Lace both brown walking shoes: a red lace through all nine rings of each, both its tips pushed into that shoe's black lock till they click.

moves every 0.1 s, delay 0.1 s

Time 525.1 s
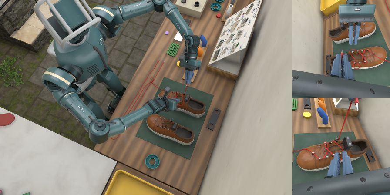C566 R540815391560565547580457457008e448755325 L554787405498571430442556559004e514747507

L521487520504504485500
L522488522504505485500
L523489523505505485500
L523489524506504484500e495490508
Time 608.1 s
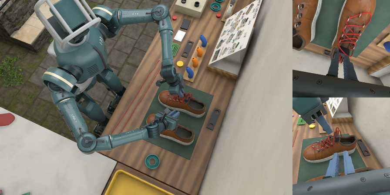C566 R535806367557553563582472450013e432768314 L543807397540591488524503597013e515738476

R483501487498500501500 L485501521498493504500
R481502487497500501500 L487502527497490505500
R479503486496500501500 L487503531496488506500
R479502487495500501500e482488491 L488504535496485507500
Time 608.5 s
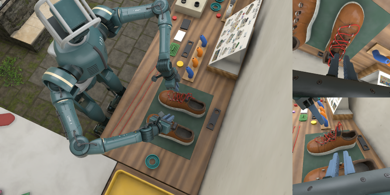C566 R528807362557556561582471451013e424766310 L538808408536593489511508599013e516737486

R479502487495500501500e483488492 L490504538496483507500
R480502488495500502500e482492493 L491504539496483507500e495499534
R480504488495500502500 L491505538497483508500e494500535
R481503489494500501500 L492505537497483508500
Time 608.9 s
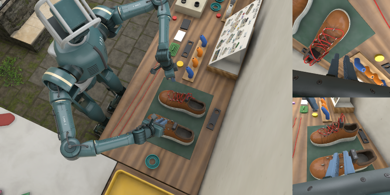C566 R519808356556561556582468453013e416762306 L534809424528596491485514598013e514738502

R482503490494500501500 L493506537497482507500
R482502491495500502500 L494505537498482507500
R482502490495500502500 L494505537498482507500
R483503490495500502500 L494506536498482507500
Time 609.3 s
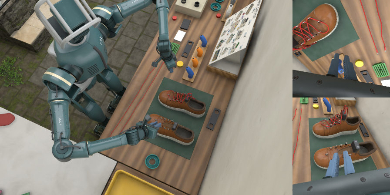C566 R510809351554568550583466456013e409760304 L530812442519598493454515588013e510741516

R484503491495500502500 L494506536499482507500
R484503492495500502500 L494506536500482507500
R483503492494500501500 L494507537500482506500
R484502491494500501500 L495508537500482506500
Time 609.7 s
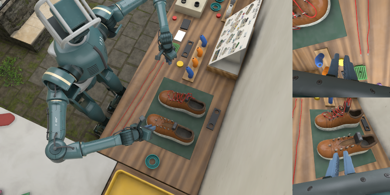C566 R503810348553572544583464458013e403758303 L528815458511599496431510572013e503745529

R484502492495500502500 L495509536500482506500e482509525
R485503493496500502500 L495510535501483506500e482508523
R487502493496500502500 L495511532501484505500e483509520
R489502494496500502500 L496511527501487504500
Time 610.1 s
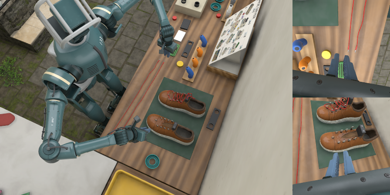C566 R497811344551577539584464461013e398757303 L526819472503600498415504553013e495749540

R492502496497500501500 L497511522501490503500
R494501497498500500500 L498513516501493502500
L498515511
L499520506
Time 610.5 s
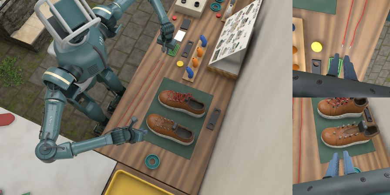C566 R495811343551578537584463461013e395757303 L525824478501600499411501546013e491753544

R500501500500500501500 L499528504
L500535503
L500538502500500500500
L500531501
